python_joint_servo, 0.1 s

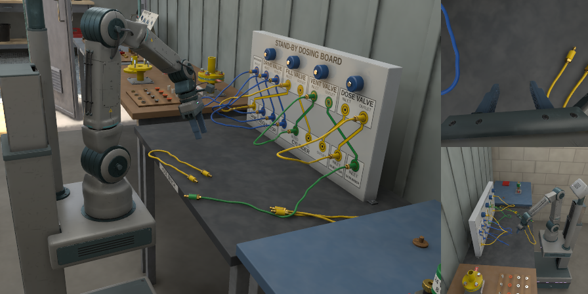R joints -21 -2 6 126 -24 51 83, 415 101 89, 26 -23 -94, -66 -75 0, 56. Torso joints 330. Base. Camera -189 -1175 604, 44 82 -37, 89 -46 4
arm.servo_j([-0.375, -0.042, 0.097, 2.205, -0.426, 0.887, 1.451])
arm.gripper.move(0.056)
torso.move(0.330)
base.move(0.000, 0.000, 0.000)

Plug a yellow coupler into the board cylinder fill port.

arm.servo_j([-0.424, -0.062, 0.159, 2.259, -0.323, 0.948, 1.651])
